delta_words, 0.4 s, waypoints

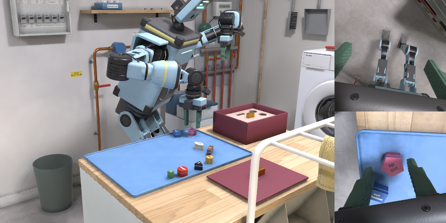R 109 483 1429, 0 100 0, 79 0 -61, 50. L 324 264 1936, 0 100 0, -39 0 -92, 110. Base. Camera 535, 0 29 96, 100 0 0

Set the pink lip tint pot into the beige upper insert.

R left 2 down 24 near 4 ccw 1 L right 0 B500500500
